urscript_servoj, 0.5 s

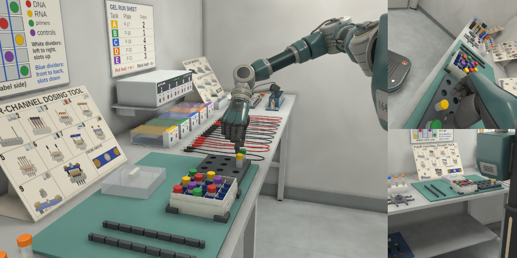R joints 55 99 -78 108 129 -55 -84, 344 -375 95, 1 0 -100, 30 96 0, 26, tips 15 18 124, 15 75 125, 6 43 74, -10 40 66, -21 39 60. Torso joints 695. Camera 420 603 439, 6 -96 -28, -100 -6 -2
servoj([0.9577, 1.7349, -1.3611, 1.8843, 2.2448, -0.9654, -1.4617])
rq_move(187)
set_thumb([0.015, 0.018, 0.124])
set_index([0.015, 0.075, 0.125])
set_middle([0.006, 0.043, 0.074])
set_ring([-0.010, 0.040, 0.066])
set_little([-0.021, 0.039, 0.060])
set_torso([0.695])

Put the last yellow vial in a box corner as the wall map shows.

servoj([0.9441, 1.7173, -1.3790, 1.8745, 2.2397, -0.9382, -1.4751])
rq_move(204)
set_thumb([0.015, 0.024, 0.124])
set_index([0.015, 0.071, 0.125])
set_middle([0.007, 0.043, 0.074])
